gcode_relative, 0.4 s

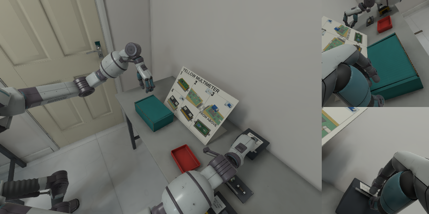R 1134 -406 888, 72 7 -69, 69 7 72, 4, tips 21 46 152, 30 69 154, 6 70 154. L 859 193 942, 0 0 -100, -30 95 0, 30, tips 21 -33 153, 30 -83 155, 6 -84 154. Base. Camera 566 -559 1516, 35 64 -68, 88 -47 1

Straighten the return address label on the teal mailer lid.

T1 G91 G1 X-14.9 Y-1.8 Z50.0 A0.0 B0.0 C0.0 S3.0
T2 G91 G1 X0.0 Y0.0 Z0.0 A0.0 B0.0 C0.0 S30.2
